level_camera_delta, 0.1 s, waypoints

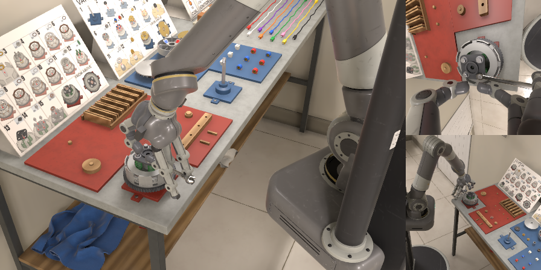R -138 741 869, -31 93 21, 76 37 -54, 14, tips 0 -20 158, 30 122 159, 0 17 160, -30 124 157. Base. Camera 862, 0 61 79, 100 -1 0

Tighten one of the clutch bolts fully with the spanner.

R483498509500598502499t500500500i500503497m500500500r500499501 B499500501
